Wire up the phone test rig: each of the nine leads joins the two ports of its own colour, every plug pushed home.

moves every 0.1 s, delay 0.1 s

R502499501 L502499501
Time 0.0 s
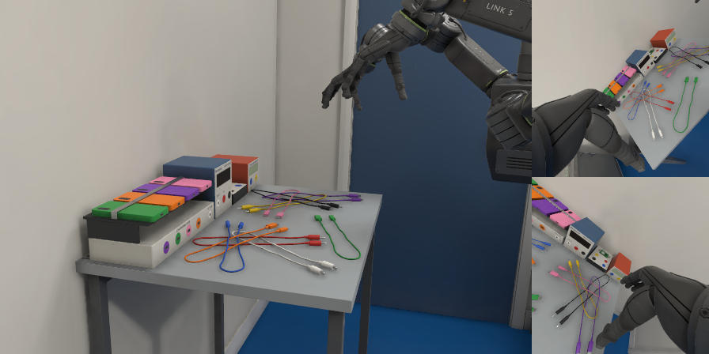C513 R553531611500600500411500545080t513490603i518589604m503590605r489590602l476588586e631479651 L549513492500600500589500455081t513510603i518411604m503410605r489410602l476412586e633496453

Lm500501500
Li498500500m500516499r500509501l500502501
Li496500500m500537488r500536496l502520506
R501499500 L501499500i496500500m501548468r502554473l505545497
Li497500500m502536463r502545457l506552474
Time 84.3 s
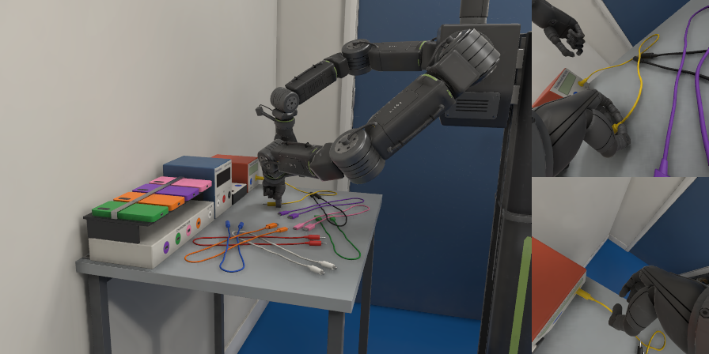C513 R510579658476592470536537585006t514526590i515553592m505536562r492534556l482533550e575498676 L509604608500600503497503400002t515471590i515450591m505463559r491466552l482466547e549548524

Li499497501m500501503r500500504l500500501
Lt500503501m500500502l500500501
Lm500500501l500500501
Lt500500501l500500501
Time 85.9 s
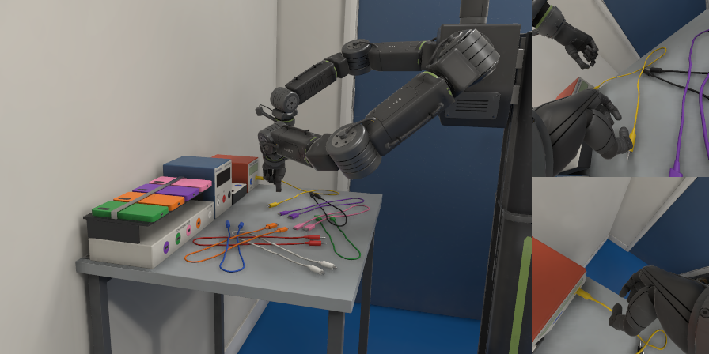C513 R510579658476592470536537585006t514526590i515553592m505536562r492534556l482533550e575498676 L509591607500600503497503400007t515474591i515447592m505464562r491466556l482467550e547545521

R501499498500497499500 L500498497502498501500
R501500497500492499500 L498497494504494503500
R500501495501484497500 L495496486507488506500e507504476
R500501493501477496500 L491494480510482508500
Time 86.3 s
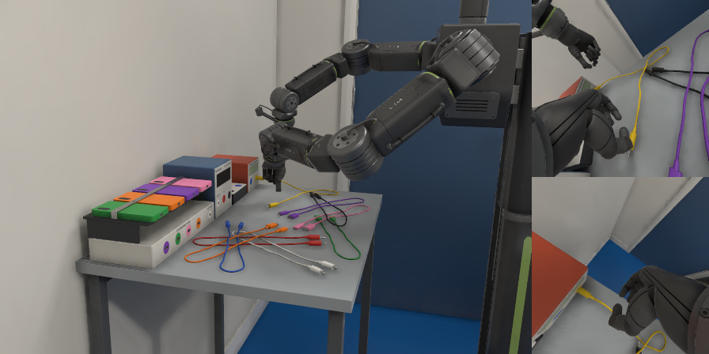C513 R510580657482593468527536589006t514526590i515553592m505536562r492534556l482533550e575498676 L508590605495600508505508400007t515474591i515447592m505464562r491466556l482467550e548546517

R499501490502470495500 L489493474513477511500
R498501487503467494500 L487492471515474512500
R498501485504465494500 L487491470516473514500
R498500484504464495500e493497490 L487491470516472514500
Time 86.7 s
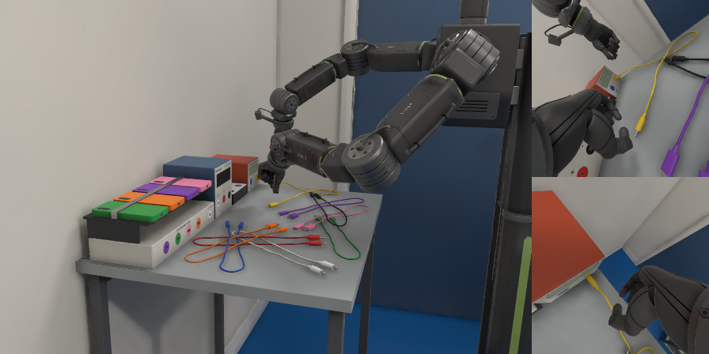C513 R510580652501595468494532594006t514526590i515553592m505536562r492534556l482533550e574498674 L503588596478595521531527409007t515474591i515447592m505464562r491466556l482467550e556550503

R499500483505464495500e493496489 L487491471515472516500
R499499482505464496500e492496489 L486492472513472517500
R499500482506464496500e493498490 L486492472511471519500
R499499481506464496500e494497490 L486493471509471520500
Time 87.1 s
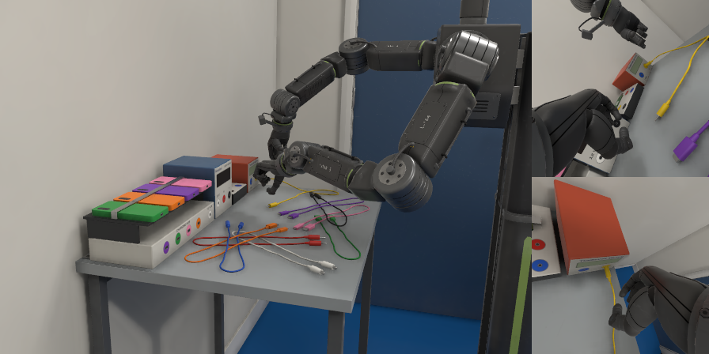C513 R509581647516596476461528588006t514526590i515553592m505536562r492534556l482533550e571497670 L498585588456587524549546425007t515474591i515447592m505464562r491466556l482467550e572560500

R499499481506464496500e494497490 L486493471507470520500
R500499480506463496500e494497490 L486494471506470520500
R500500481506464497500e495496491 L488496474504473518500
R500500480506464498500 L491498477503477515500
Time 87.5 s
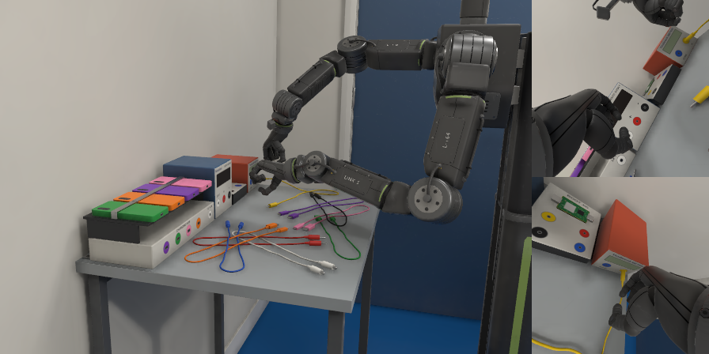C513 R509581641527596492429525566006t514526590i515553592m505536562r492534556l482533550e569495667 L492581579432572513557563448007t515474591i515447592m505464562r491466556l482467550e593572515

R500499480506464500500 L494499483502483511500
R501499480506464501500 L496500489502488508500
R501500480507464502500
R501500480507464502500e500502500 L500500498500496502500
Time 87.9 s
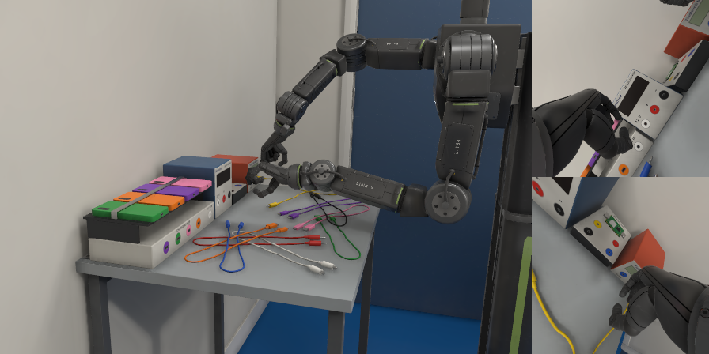C513 R509581635525596514406521528006t514526590i515553592m505536562r492534556l482533550e569494666 L489581574423564504557571459007t515474591i515447592m505464562r491466556l482467550e603574529

R502500480507464503500e501503502
R502500480506464503500
R502500480506464503500
R503499480506464503500
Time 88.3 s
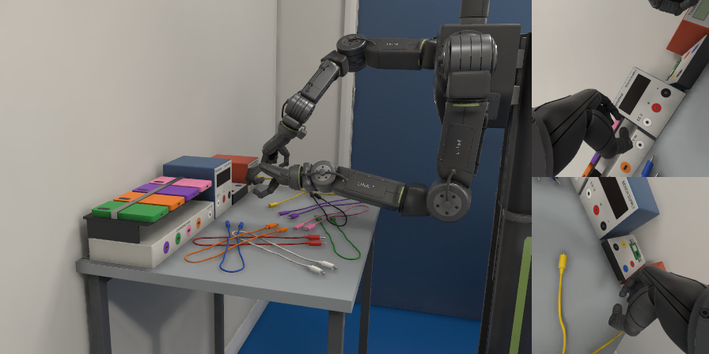C513 R509581629515595528402518493006t514526590i515553592m505536562r492534556l482533550e569494666 L489581574423564502558571459007t515474591i515447592m505464562r491466556l482467550e604574531

R503499481505464504500
R503500481504464505500e505505509
R503500482503464506500
R503500483502464507500
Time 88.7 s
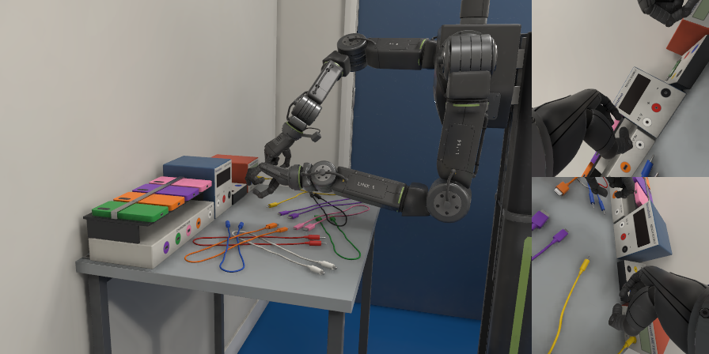C513 R509581623496593536412514454006t514526590i515553592m505536562r492534556l482533550e570495668 L489581574423564502558571459007t515474591i515447592m505464562r491466556l482467550e604574531

R503499483501464507500
R503500483501464507500
R503500483501464507500e501493501
R503500484501464507500
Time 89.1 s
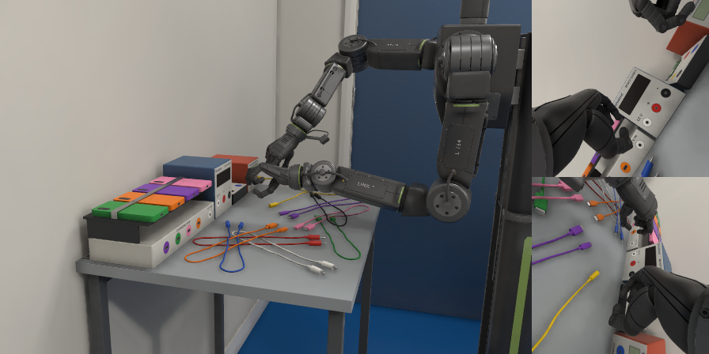C513 R509581617474591532438509422006t514526590i515553592m505536562r492534556l482533550e571494670 L489581574423564502558571459007t515474591i515447592m505464562r491466556l482467550e603574530

R503501485501464507500
R503504487500464507500
R503506490498464507500
R502509493497464506500
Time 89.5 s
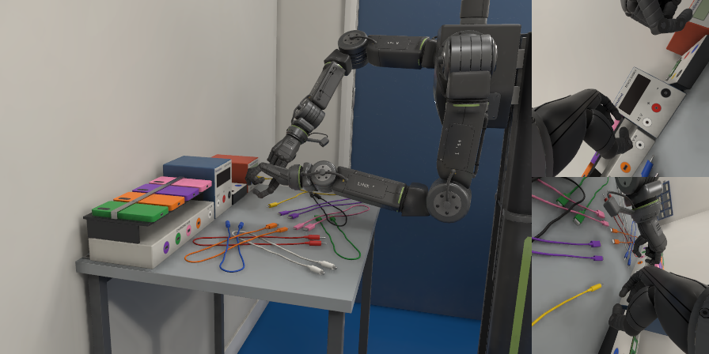C513 R509582612454588514480505402006t514526590i515553592m505536562r492534556l482533550e570491668 L489581574423564502558571459007t515474591i515447592m505464562r491466556l482467550e603574531

R502511495496464505500
R502513497495464505500e493511488
R502514497494463505500e495525494
R502515499495463505500e499535497
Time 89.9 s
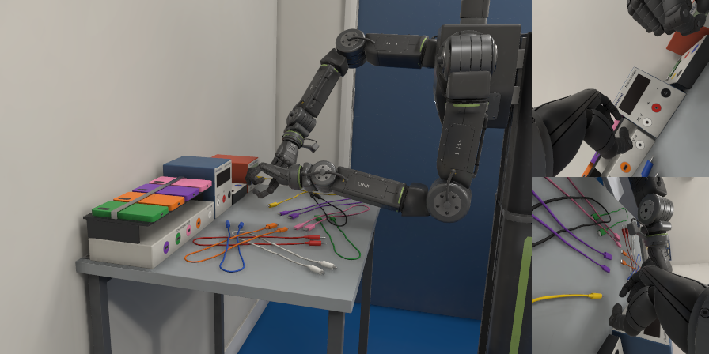C513 R508587609448584488522499402006t514526590i515553592m505536562r492534556l482533550e568494664 L489581574423564502558571459007t515474591i515447592m505464562r491466556l482467550e603574531

R502516499495464504500e499541495
R502516499495465504500e499547491
R501514499496468504500e500546487
R501512499496473504500e501541484
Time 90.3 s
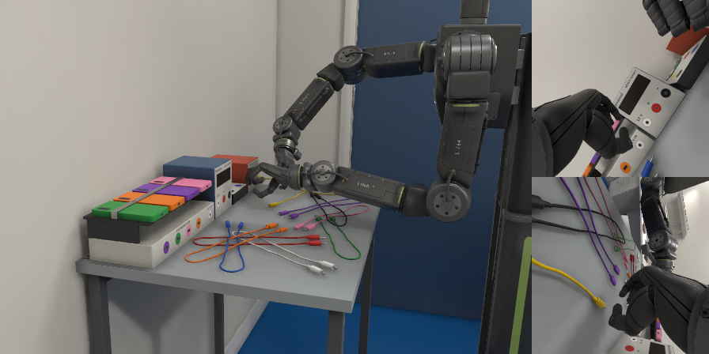C513 R508591608453581465555497417006t514526590i515553592m505536562r492534556l482533550e567508661 L489581574423564502558571459007t515474591i515447592m505464562r491466556l482467550e603574530

R501509500498480503500e500533484
R502506500498487502500
R502503500499493501500
hold
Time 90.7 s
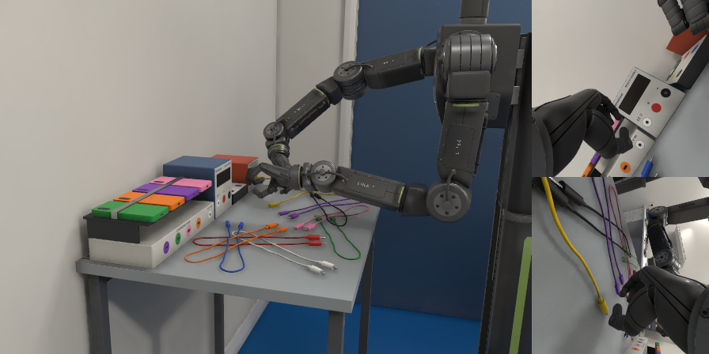C513 R508594608458579455570496429006t514526590i515553592m505536562r492534556l482533550e567516657 L489581574423564502558571459007t515474591i515447592m505464562r491466556l482467550e604574530

R501499499500499500500
hold
hold
R501499500
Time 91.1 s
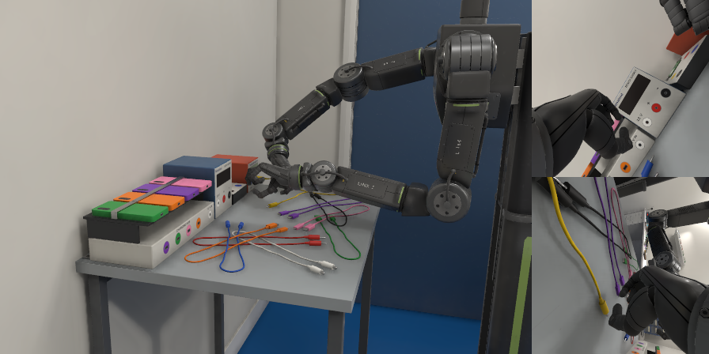C513 R508594608459579454571496429006t514526590i515553592m505536562r492534556l482533550e567516657 L489581574423564502558571459007t515474591i515447592m505464562r491466556l482467550e604574530

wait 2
R501507499500501500500
R501515498500503500500e505518496
R502521497500503500500e506524493
R502521498500503500500e506525492
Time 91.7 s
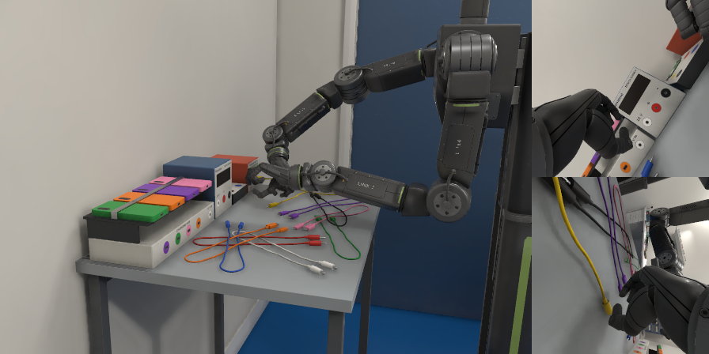C513 R508599607458579455569496428006t514526590i515553592m505536562r492534556l482533550e568521656 L489581574423564502558571459007t515474591i515447592m505464562r491466556l482467550e604574530

R502517499
R502512499
R502507500
hold
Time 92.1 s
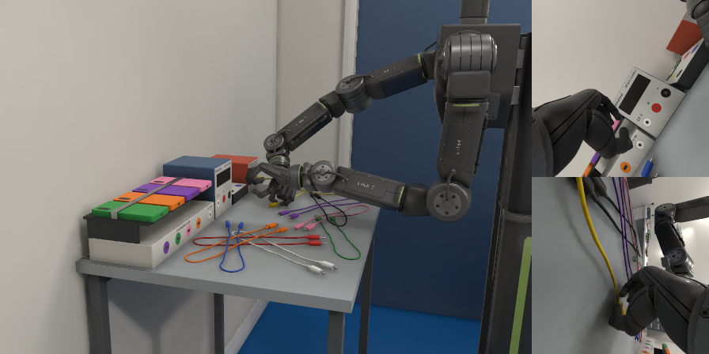C513 R508602607457579456568496427005t514527590i515553592m505536562r492534556l482533550e569526653 L489581574423564502558571459007t515474591i515447592m505464562r491466556l482467550e604574530

hold
Rt501501501i501497500
Rt501503500i501495500
hold
Rt500503500i500495500
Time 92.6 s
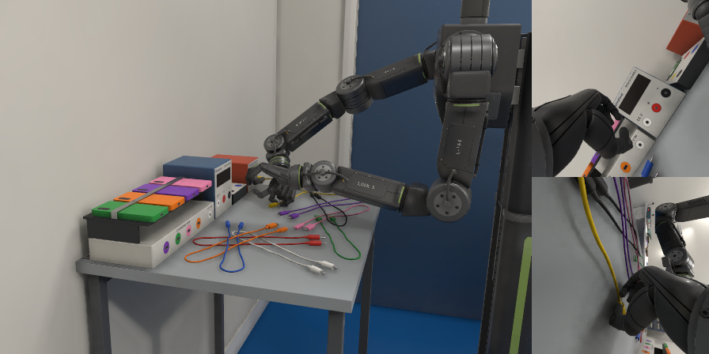C513 R509602607457579456568496427002t514528590i515551592m505536562r492534556l482533550e569526653 L489581574423564502558571459007t515474591i515447592m505464562r491466556l482467550e603574531

Rt500503500i500495500
R501501500i500495500
Rt501503500i501495500
Rt501503500i501495500
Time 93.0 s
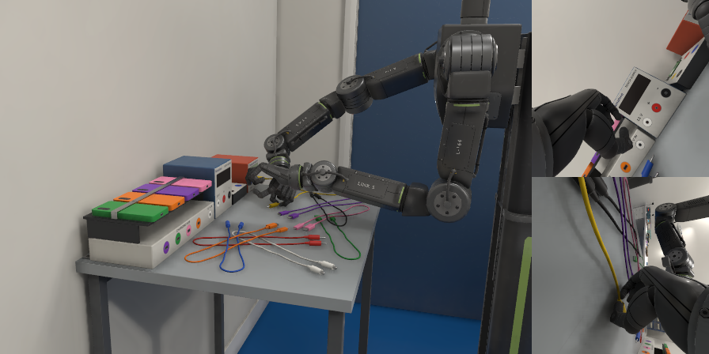C513 R509602607457579456568496427000t514531590i515548592m505536562r492534556l482533550e569526653 L489581574423564502558571459007t515474591i515447592m505464562r491466556l482467550e603574531

Rt500499500i500499500
Rt500502498i500497498r500500499
Rt501504497i501495497m500500498r500500497l501500498
Rt501504498m500500497
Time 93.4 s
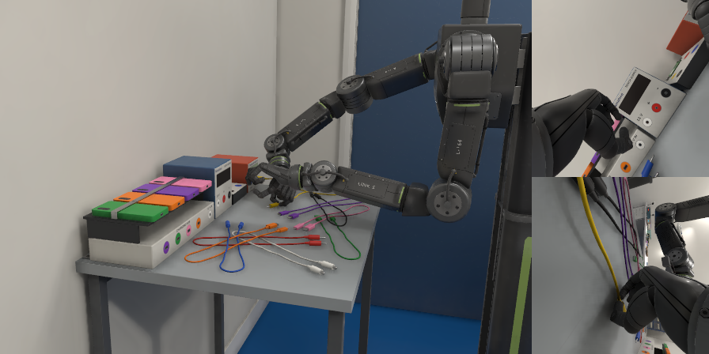C513 R509602607457579456568496427000t514532590i515547591m505536562r492534555l482533550e569526653 L489581574423564502558571459007t515474591i515447592m505464562r491466556l482467550e603574531

hold
Rm500500497r500500498l500500498
Rr500500498
Rm500500497r500500498l500500498
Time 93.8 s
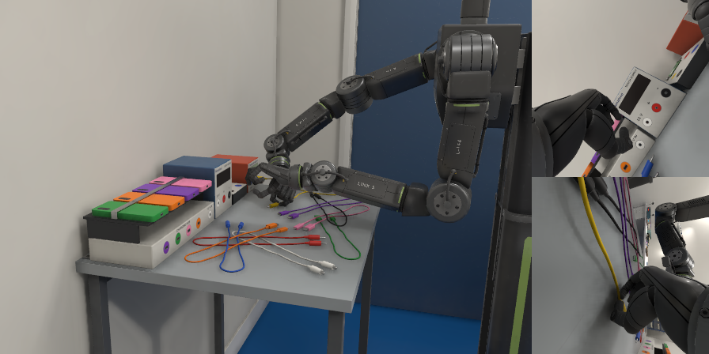C513 R508602607457579456568496427000t515532590i516547591m505536558r492534552l482533547e569526653 L489581574423564502558571459007t515474591i515447592m505464562r491466556l482467550e603574531

hold
Rm500500498r500501498l501501498
hold
R501499501
R501496501m500501499r500501499l500501499
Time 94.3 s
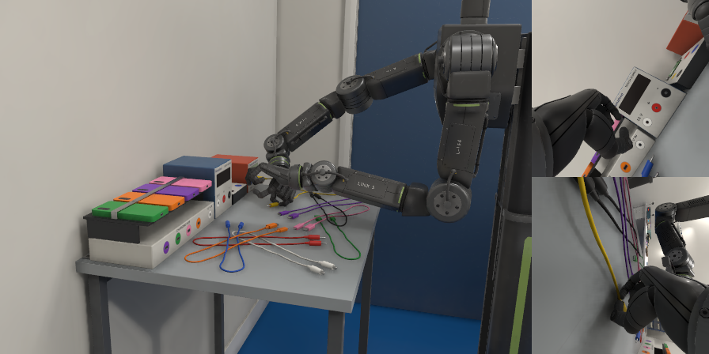C513 R508602607457579456568496427000t515532590i516547591m505536555r492534549l483534545e569526653 L489581574423564502558571459007t515474591i515447592m505464562r491466556l482467550e603574531

R501490500501501500500
R500481500501505498500t500502499i500497499
R498474500502511495500m500500501l500500501
R495473500503519491500r500500501l500499501
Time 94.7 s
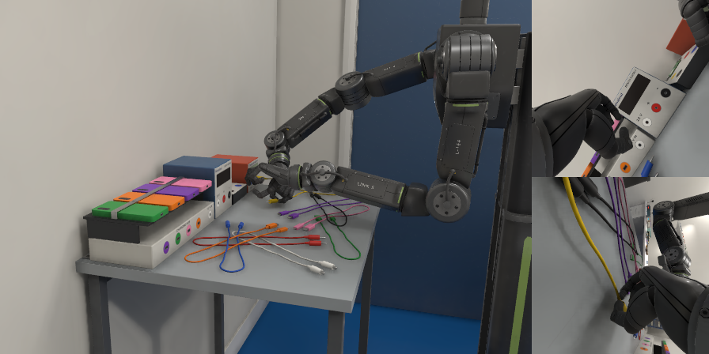C513 R508598607457580459564496423000t515531590i516546591m505537555r492535549l482535544e569521658 L489581574423564502558571459007t515474591i515447592m505464562r491466556l482467550e603574530

R493474500505526488500m500500502
R491477500506530486500r500500501l500499501
R490477500506532485500
R489478501506533484500
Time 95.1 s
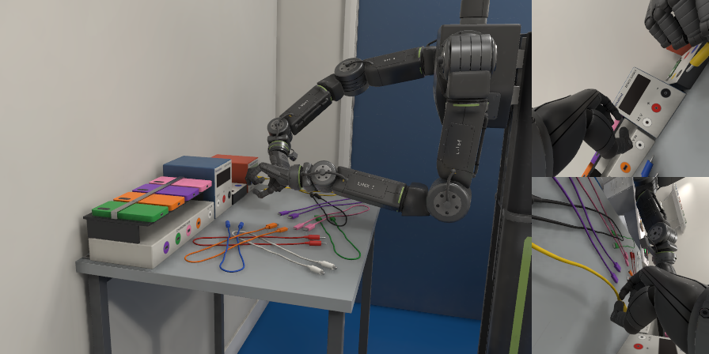C513 R505590608459589478536494407000t514531590i516546592m505537556r492535550l482534546e568510662 L489581574423564502558571459007t515474591i515447592m505464562r491466556l482467550e604574530

R489478501504533484500e496473499
R489478501503533484500e496479498
R488478501500533484500e497484498
R488478501498533484500e497486497
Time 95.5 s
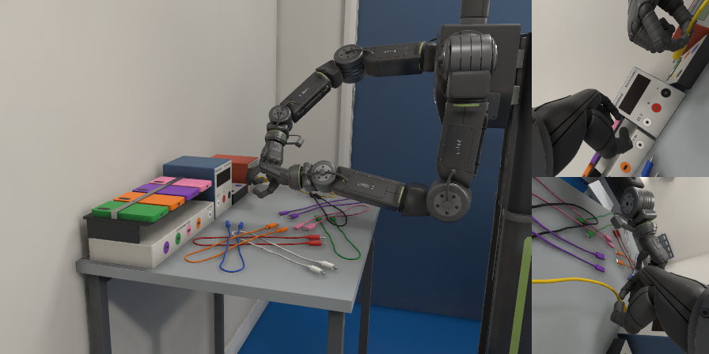C513 R501582609474597497492494401000t514531590i516546592m505537556r492535550l482533546e567501662 L489581574423564502558571459007t515474591i515447592m505464562r491466556l482467550e604574530

R488478502496533484500e498489498
R488478502495533484500e498487497
R488480503494534484500e498484494
R487482504493533485500e496483490
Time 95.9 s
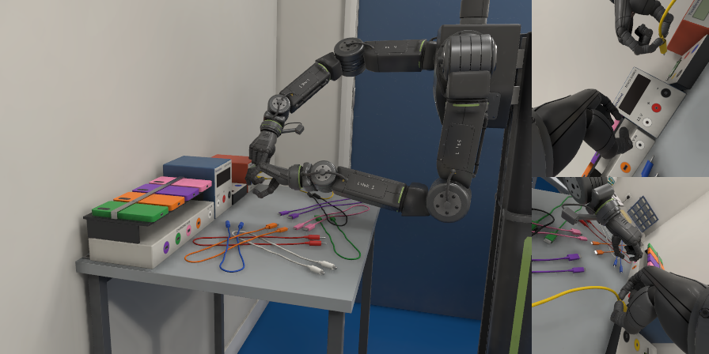C513 R497577610490599498458494409000t514531590i516546592m505537556r492535550l482533546e566496661 L489581574423564502558571459007t515474591i515447592m505464562r491466556l482467550e604574531

R485485504491533486500e496488490
R483488506489533488500
R482493506487533489500
R481496508486533491500
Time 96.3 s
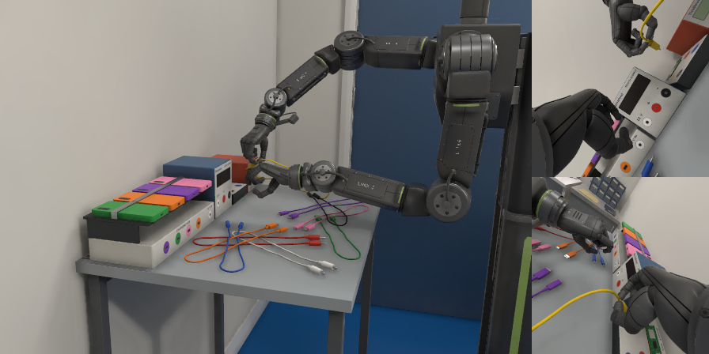C513 R491572612504599485423493436000t514531590i516546592m505537556r492535550l482533546e565492658 L489581574423564502558571459007t515474591i515447592m505464562r491466556l482467550e604574530

R481498508485533492500
R480499508485533493500
R480500508484533493500
R480500508484533493500
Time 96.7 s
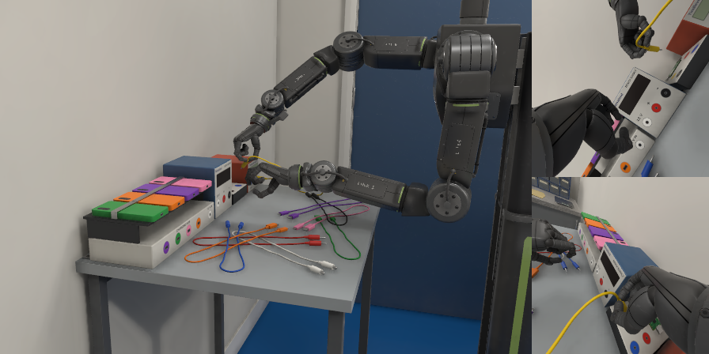C513 R485572614504595468406492467000t514531590i516546592m505537556r492535550l482533546e565494657 L489581574423564502558571459007t515474591i515447592m505464562r491466556l482467550e604574530

R481501508484533494500
R481501507484533496500
R482502507484533498500
R483502507484533501500
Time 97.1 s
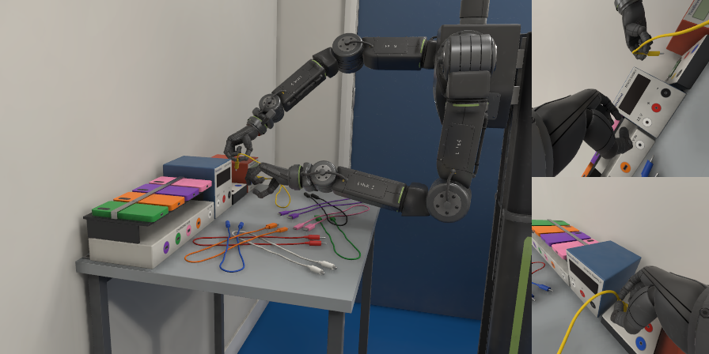C513 R478572616494587451400496506000t514531590i516546592m505537556r492535550l482533546e564495654 L489581574423564502558571459007t515474591i515447592m505464562r491466556l482467550e604574530

R483503507484533504500e500515500 Le499500501
R484504506484533506500t501503499i501496498e502526506
R485505505485533507500t501504499m500500499r500500499l500501499e506539511
R486506506485532507500e509549511
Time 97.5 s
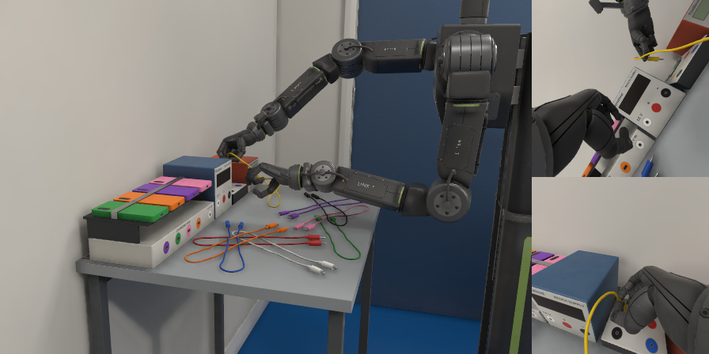C513 R471573617468576443410495543000t514531590i516546592m505537556r492535550l482534546e564502656 L489581574423564502558571459007t515474591i515447592m505464562r491466556l482467550e604574531

R486507506486531506500e510554504
R487508507487527506500m500500499r500501499l500500499e508551495
R490511505490522505500e507544488
R494513504493515504500e505535486
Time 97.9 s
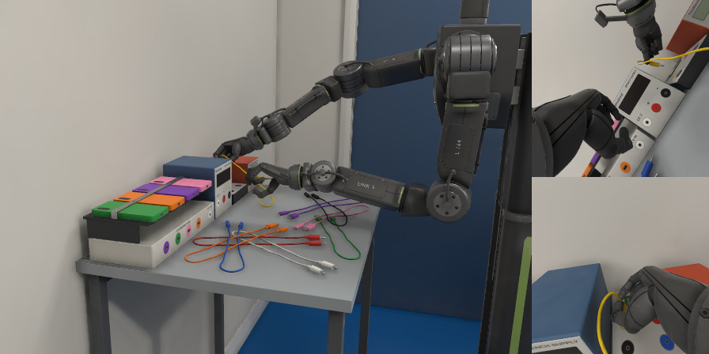C513 R465576619444564447430499572000t515532590i516546592m505537555r492536549l482534544e567518656 L489581574423564502558571459007t515474591i515447592m505464562r491466556l482467550e604574531

R497514502496509503500e504527486
R500512501e503519490
R501508500t500502499i500497499e502513492
R501504500500501500500m500500501r500499501l501500501e501507495
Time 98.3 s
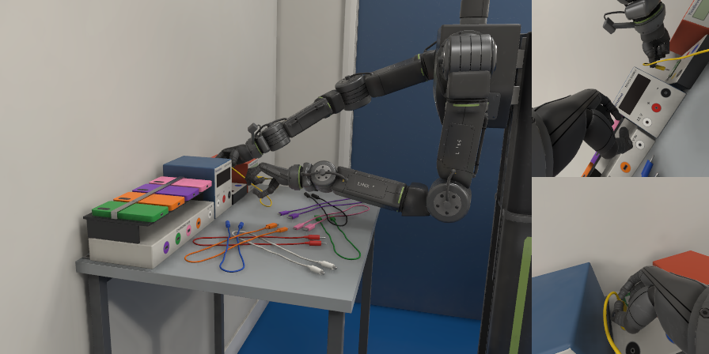C513 R464580620440561448434500575000t514532590i516546592m505537555r492536549l482534544e569525653 L489581574423564502558571459007t515474591i515447592m505464562r491466556l482467550e604574531

Rm500500502
Rr500499502
hold
hold
hold
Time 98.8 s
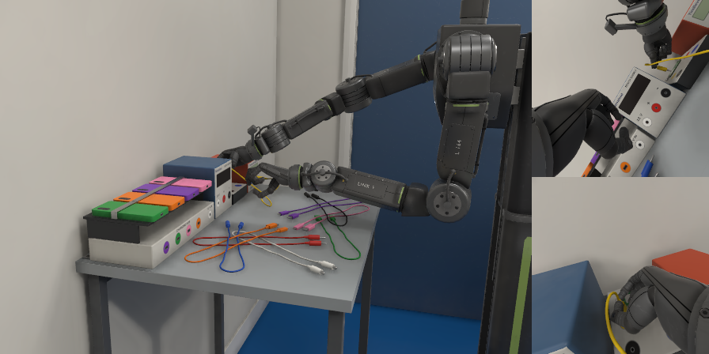C513 R464581620440562449435500576000t514531590i516546592m505537556r492535551l482534545e569526652 L489581574423564502558571459007t515474591i515447592m505464562r491466556l482467550e604574531

R502500499496500501500
R502502499493500503500
R502504499489500504500e509519499
R502506499488500504500e511523497
R502506500490500503500e510522496
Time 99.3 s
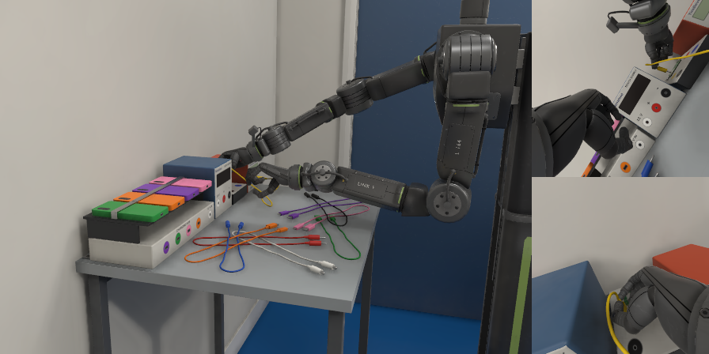C513 R464581619439555444435505575000t514531590i516546592m505537556r492535551l482534545e571530653 L489581574423564502558571459007t515474591i515447592m505464562r491466556l482467550e604574531

R502506500493500503500e507517494
R502504500e505512494
R502503500e503508494
R501503500501500500500e502506494
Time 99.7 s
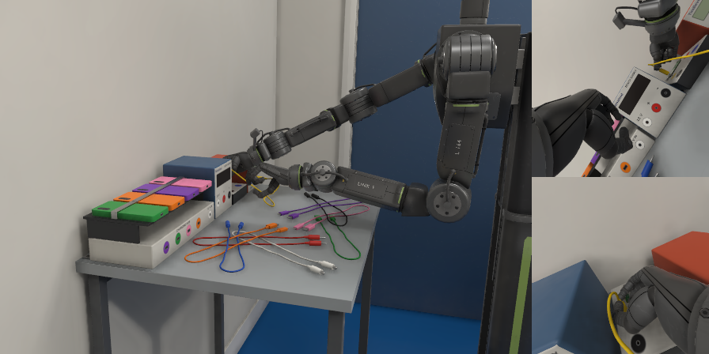C513 R464583619437549439434509575000t514531590i516546592m505537556r492535551l482534545e573535651 L489581574423564502558571459007t515474591i515447592m505464562r491466556l482467550e604574531

R501503500e500504494
R502504499503500499500e499503494
R502504499504500499500
R501505499504501498500
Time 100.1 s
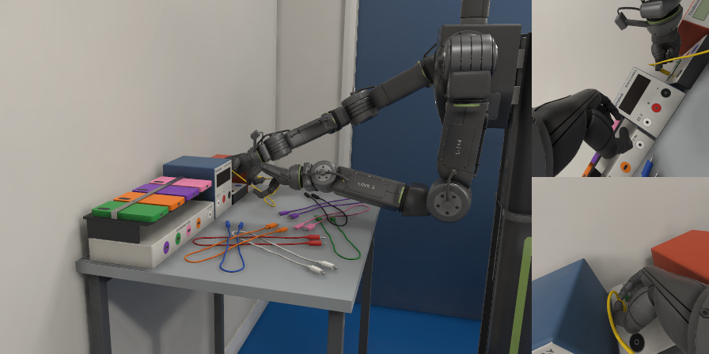C513 R464584619438551441434507575000t515531590i516546592m505537556r492535551l482534545e574536650 L489581574423564502558571459007t515474591i515447592m505464562r491466556l482467550e604574531

R501506500504501498500t500504499l500500501
Ri500496498r499500499
R501506500502500499500m500500499l500500499
Rt500505498i501496498r500501498
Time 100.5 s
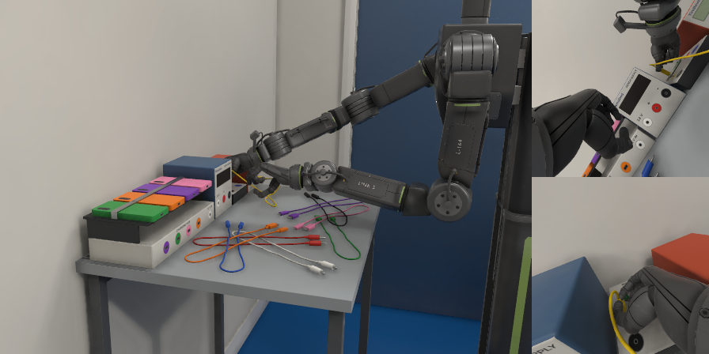C513 R464584619438554443435505576000t515531590i516546591m505537556r491535550l482534546e573535649 L490581574423564502558571459007t515474591i515447592m505464562r491466556l482467550e603574531

Rm500500498
hold
hold
R502503500
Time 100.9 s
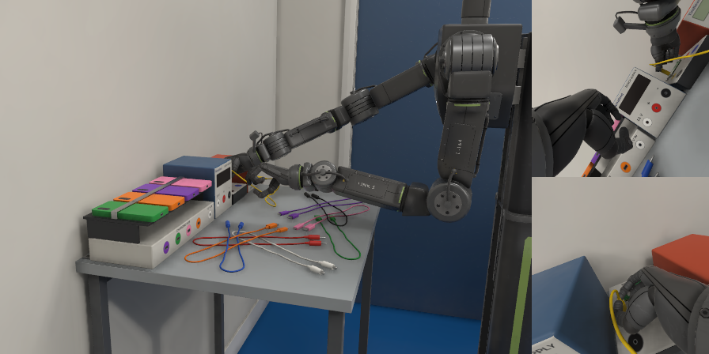C513 R464585619438554443435505575000t516531589i516546591m505537555r492536549l482534544e573535649 L489581574423564502558571459007t515474591i515447592m505464562r491466556l482467550e603574531

R502501500
R501498500
R501496500499500499500
R500496500498500498500
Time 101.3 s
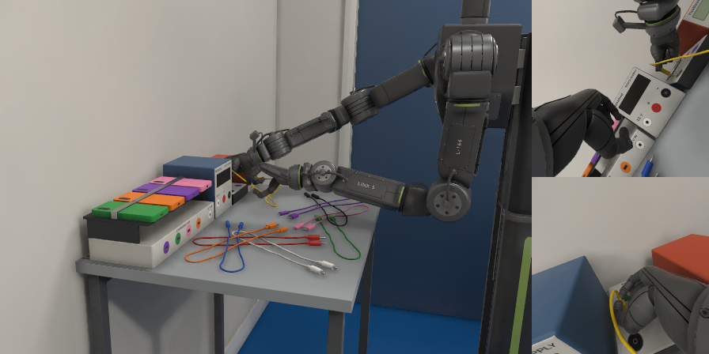C513 R464584619438554443435505576000t515531590i516546591m505537554r492536549l482534544e573535650 L489581574423564502558571459007t515474591i515447592m505464562r491466556l482467550e603574531

R500496500498500497500t500504499
R500498500498500497500t500502500i500497499m500500501
R500500500r500499501l500500501
R501502500m500500502
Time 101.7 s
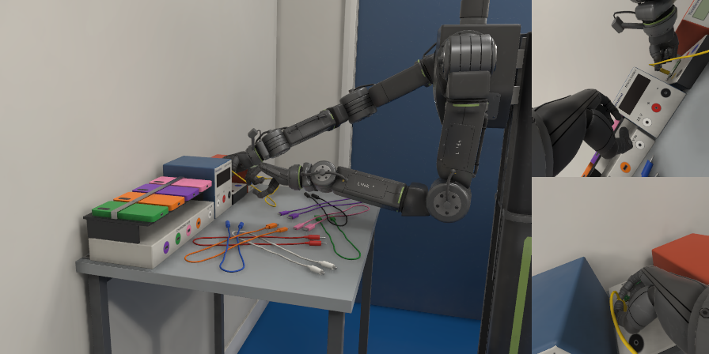C513 R464584619440555442435509575000t514531590i516546592m505537555r492536549l482534544e572533650 L489581574423564502558571459007t515474591i515447592m505464562r491466556l482467550e604574531

R501503500
R501503500
R501504500
R502505500
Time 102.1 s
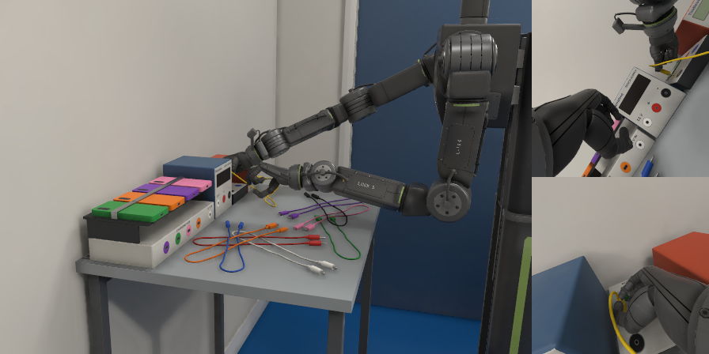C513 R464584619440555442435510575000t515531590i516546592m505537556r492535550l482534545e572534649 L489581574423564502558571459007t515474591i515447592m505464562r491466556l482467550e604574531

R502506500t500503499r500500501
Rt500504498i500496498
Rr500501500
Rm500500499r500501499l500500499
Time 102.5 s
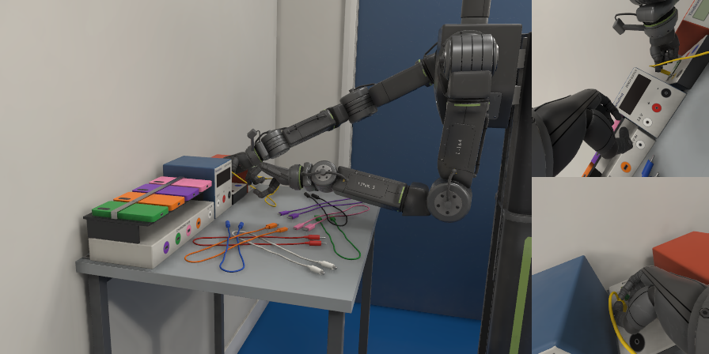C513 R464585619440555442435509575000t515531590i516545591m505537556r492535550l482534545e572534649 L490581574423564502558571459007t515474591i515447592m505464562r491466556l482467550e603574531

Rt501505499i501496499r499501498
Rm500501498
hold
R502504501
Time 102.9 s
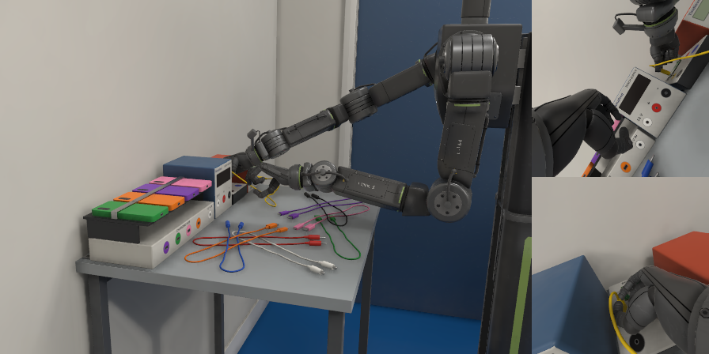C513 R464585619440555442435509575000t515531590i516545591m505537555r491536549l482534544e572534649 L489581574423564502558571459007t515474591i515447592m505464562r491466556l482467550e603574531

R502502501
R502499501
R501497500499500500500
R501496500497500500500
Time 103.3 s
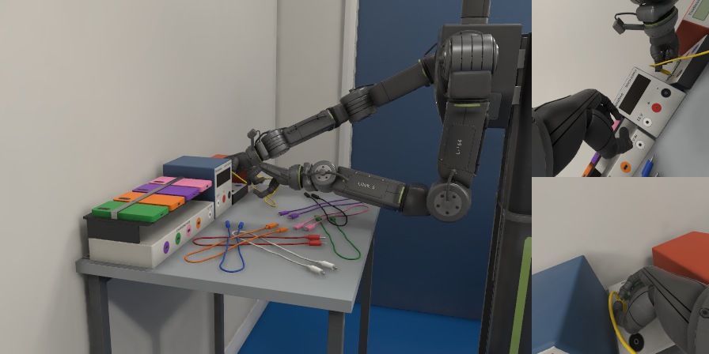C513 R464585619440555442435510575000t515531590i516546591m505538554r491536549l482534544e572534650 L489581574423564502558571459007t515474591i515447592m505464562r491466556l482467550e603574531

R502496500495500501500
R502497500494500501500t500503498i500497498
R502500500495500501500t500503499m500499501r500500501l501500501
R501501500496500501500m500499502r500499501
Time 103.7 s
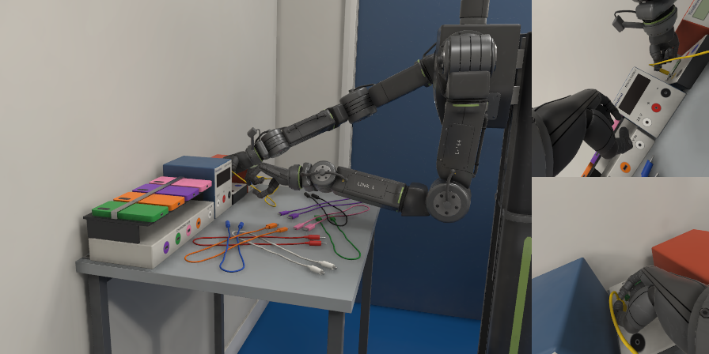C513 R464584619440551438435514575000t515531590i516546592m505538554r491536549l482534544e573534651 L489581574423564502558571459007t515474591i515447592m505464562r491466556l482467550e604574531

R501503499
R501503499m500500502r500499501l500500501
R502503500501500500500
R502504500503500499500
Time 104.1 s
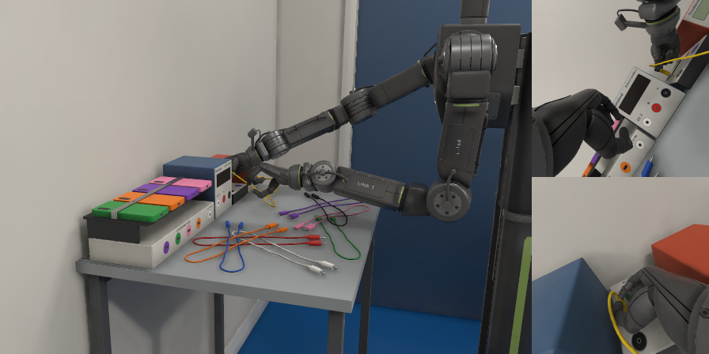C513 R464584619440549437435515574000t515531590i516546592m505537556r491535550l482534545e573535650 L489581574423564502558571459007t515474591i515447592m505464562r491466556l482467550e604574531

R502505500505500499500
hold
Rt500504498
Ri501496498m500500499r500501499l501500499
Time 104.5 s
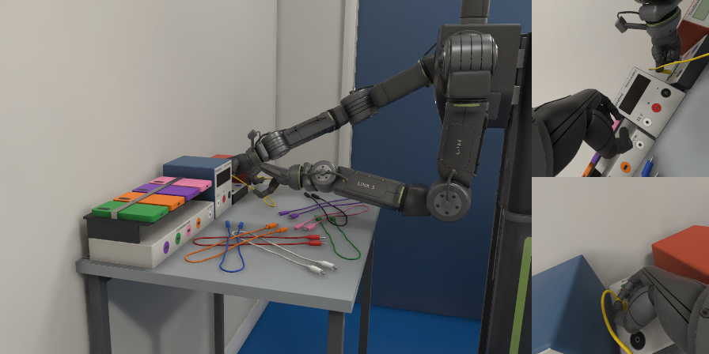C513 R464585619440553440435512575000t516531590i516546591m505537557r491534550l482534546e572535649 L489581574423564502558571459007t515474591i515447592m505464562r491466556l482467550e604574531

R502502501501500500500m500500498
Rr500501498
Rt499504498l500500499
Rt499505498i500495498m500500499
